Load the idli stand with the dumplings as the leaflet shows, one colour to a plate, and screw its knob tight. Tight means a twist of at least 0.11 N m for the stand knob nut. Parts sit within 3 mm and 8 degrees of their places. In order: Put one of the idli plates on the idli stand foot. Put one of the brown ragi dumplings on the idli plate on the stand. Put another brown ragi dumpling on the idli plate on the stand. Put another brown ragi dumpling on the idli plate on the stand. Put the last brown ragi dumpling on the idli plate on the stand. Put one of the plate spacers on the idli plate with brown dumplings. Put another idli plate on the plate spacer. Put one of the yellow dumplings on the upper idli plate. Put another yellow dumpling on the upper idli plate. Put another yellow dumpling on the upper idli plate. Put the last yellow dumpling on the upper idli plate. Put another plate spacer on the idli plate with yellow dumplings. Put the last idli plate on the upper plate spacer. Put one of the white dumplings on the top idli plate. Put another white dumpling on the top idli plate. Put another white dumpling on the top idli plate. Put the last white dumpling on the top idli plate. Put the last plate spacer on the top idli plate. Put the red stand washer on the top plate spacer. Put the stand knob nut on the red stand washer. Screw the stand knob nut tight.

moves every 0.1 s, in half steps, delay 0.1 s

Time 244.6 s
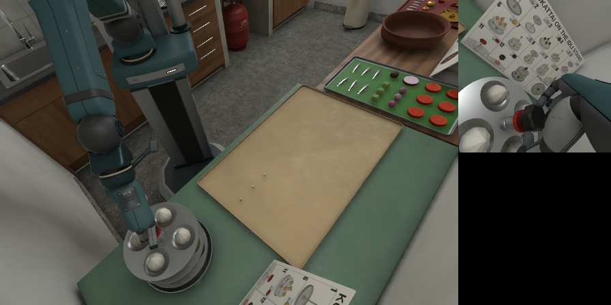C552 R437624294482598490548501412031t515515607i516578608m506544568e414518391

R500492500m500500505
R500478500m500499505
R498472503501506496500
R496478509504516488500
R496486512506524482500
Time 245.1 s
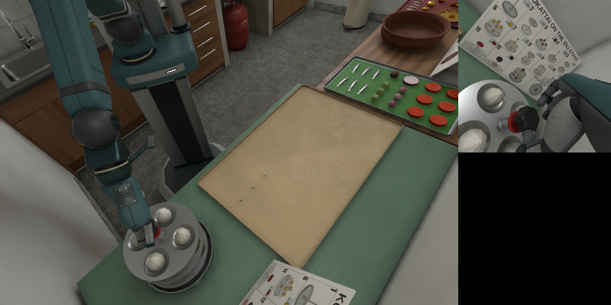C552 R437619295485599492544500410029t516517607i516578607m506543574e413516393

R495494514507528480500
R494498515508528481500
R495500514507526483500
R496502509505518489500
R498502506502508494500
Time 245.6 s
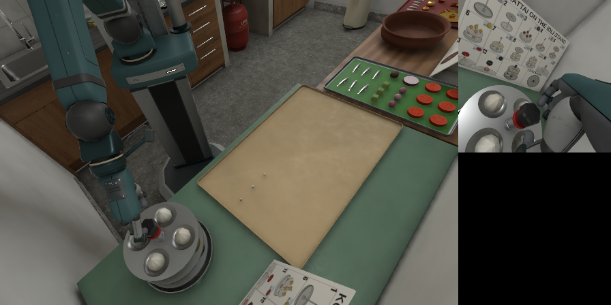C552 R437619299499600500522500403029t516517607i516578607m506543574e412514395

hold
R500498500500500500500
hold
hold
R487508501500502500500
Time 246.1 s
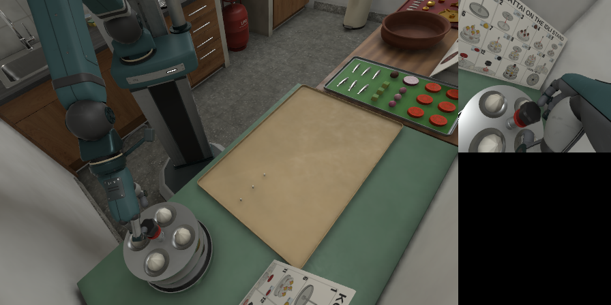C552 R437619299500600500521500402029t516517607i516578607m506543574e412514395

R475514507500504500500
R474514519
R485510531
R503508534502498501500
R518508530502496501500i500498501
